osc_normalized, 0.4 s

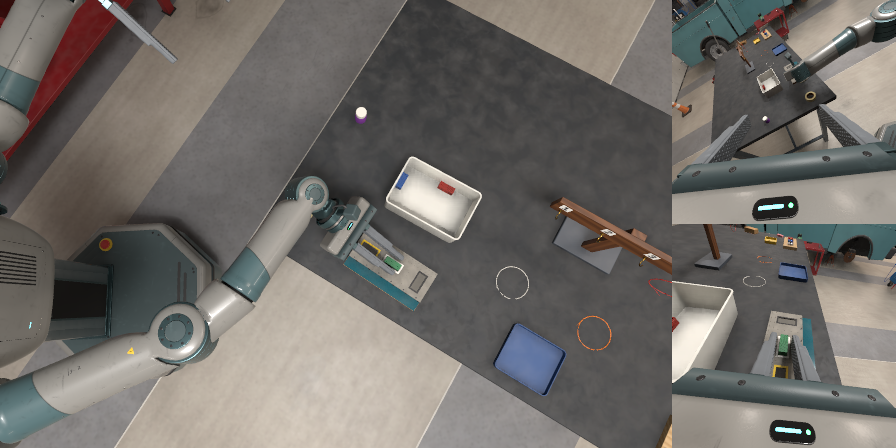R 876 29 31, 68 -51 -52, -59 -80 0, 27. L 537 420 336, 62 -52 -59, -74 -62 -24, 128. Camera 754 -57 978, 0 19 -98, 100 -5 -1

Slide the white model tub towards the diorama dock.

[-0.004, 0.000, 0.073, 0.000, 0.000, 0.000, 0.58, 0.000, 0.000, 0.000, 0.000, 0.000, 0.000, -1.00]
